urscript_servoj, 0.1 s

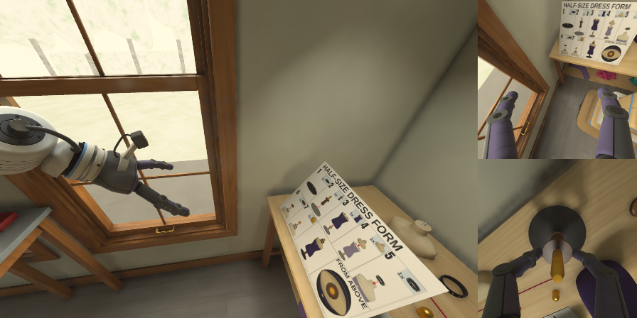R joints -21 112 -61 75 -5 36 -53, 113 -736 110, 0 0 -100, -87 50 0, 47, tips 0 -32 146, 0 32 147. L joints 91 49 -48 135 -84 6 -154, 374 148 377, 40 -55 -73, -87 -49 -11, 126, tips 0 75 146, 0 -74 147. Torso joints 519. Base. Camera 106 -2 645, 81 0 -58, 0 -100 0
servoj([-0.3708, 1.9602, -1.0733, 1.3048, -0.0925, 0.6253, -0.9240]) # right
rq_move(160) # right
set_thumb([0.000, -0.032, 0.146]) # right
set_index([0.000, 0.032, 0.147]) # right
servoj([1.5864, 0.8529, -0.8374, 2.3569, -1.4598, 0.0984, -2.6797]) # left
rq_move(0) # left
set_thumb([0.000, 0.075, 0.146]) # left
set_index([0.000, -0.074, 0.147]) # left
set_torso([0.519])
set_base([0.000, 0.000, 0.0000])

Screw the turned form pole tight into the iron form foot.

servoj([-0.3282, 1.9501, -1.0722, 1.3008, -0.1479, 0.6256, -0.7957]) # right
rq_move(192) # right
set_thumb([0.000, -0.025, 0.144]) # right
set_index([0.000, 0.021, 0.144]) # right
